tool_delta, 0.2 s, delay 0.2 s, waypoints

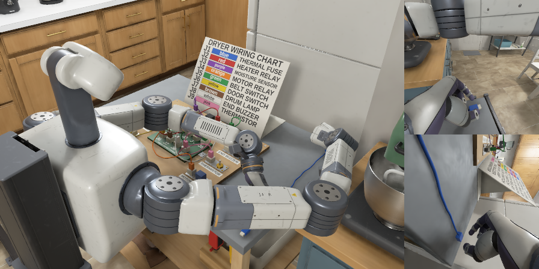R 438 752 1017, 59 60 53, -67 0 74, 10, tips 15 29 124, 15 64 125, 6 43 74, -10 40 66, -22 39 59. L 112 752 662, -43 76 -48, -74 0 67, 10, tips 15 -29 124, 15 -65 125, 6 -43 74, -10 -40 66, -21 -39 60. Base. Camera 789, -1 57 82, 100 2 0

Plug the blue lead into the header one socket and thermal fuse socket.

R510500507500500500499t500500500i500500501m500500500r500500499l500500500 L493500509500500500501t500500500i500500500m500500499r500500500l500500500 B500501500
